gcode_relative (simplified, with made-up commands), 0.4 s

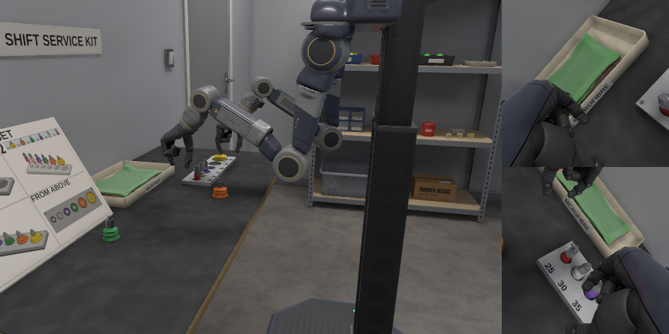R 400 -48 112, 0 0 -100, 92 39 0, 24, tips 15 19 125, 15 74 125, 7 43 74, -10 40 66, -21 39 60. L 512 121 102, 0 -1 -100, -96 28 0, 24, tips 15 -20 124, 15 -74 125, 6 -43 73, -10 -40 66, -22 -39 59. Base. Camera 34 1250 448, 21 -94 -28, -98 -22 1

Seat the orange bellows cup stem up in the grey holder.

T1 G91 G1 X-8.8 Y90.1 Z-6.5 A0.2 B-0.2 C5.7 S24.3
T2 G91 G1 X10.2 Y88.9 Z-0.7 A0.4 B-0.2 C5.2 S23.9
T2 M100 (middle) 0.1 0.2 1.4
